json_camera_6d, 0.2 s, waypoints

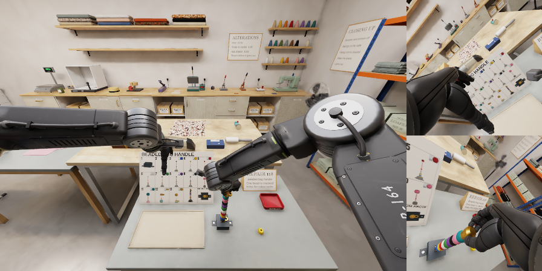R 97 230 560, 0 86 51, 68 -38 63, 17, tips 13 25 104, 20 56 105, 4 54 105, -8 34 48, -18 35 43. L -123 88 463, 0 86 51, 2 51 -86, 81, tips 13 10 103, 18 -89 104, 3 -90 105, -11 -90 102, -24 -88 86. Base. Camera 736, 0 -86 -51
{"right": {"position": [0.097, 0.230, 0.560], "rotation": [-0.735, -0.345, 0.584, 0.678, -0.377, 0.631], "gripper": 0.017, "thumb": [0.013, 0.025, 0.104], "index": [0.020, 0.056, 0.105], "middle": [0.004, 0.054, 0.105], "ring": [-0.008, 0.034, 0.048], "little": [-0.018, 0.035, 0.043]}, "left": {"position": [-0.123, 0.088, 0.463], "rotation": [1.000, -0.011, 0.019, 0.022, 0.507, -0.862], "gripper": 0.081, "thumb": [0.013, 0.010, 0.103], "index": [0.018, -0.089, 0.104], "middle": [0.003, -0.090, 0.105], "ring": [-0.011, -0.090, 0.102], "little": [-0.024, -0.088, 0.086]}, "base": [0.000, 0.000, 0.000]}

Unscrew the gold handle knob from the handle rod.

{"right": {"position": [0.096, 0.230, 0.560], "rotation": [-0.909, -0.211, 0.360, 0.417, -0.464, 0.781], "gripper": 0.003, "thumb": [0.014, 0.043, 0.098], "index": [0.018, 0.045, 0.102], "middle": [0.004, 0.046, 0.102], "ring": [-0.009, 0.035, 0.047], "little": [-0.018, 0.034, 0.044]}, "left": {"position": [-0.123, 0.088, 0.464], "rotation": [1.000, -0.011, 0.021, 0.023, 0.507, -0.862], "gripper": 0.081, "thumb": [0.013, 0.010, 0.103], "index": [0.018, -0.089, 0.104], "middle": [0.003, -0.090, 0.105], "ring": [-0.011, -0.090, 0.102], "little": [-0.024, -0.088, 0.086]}, "base": [0.000, 0.000, 0.000]}
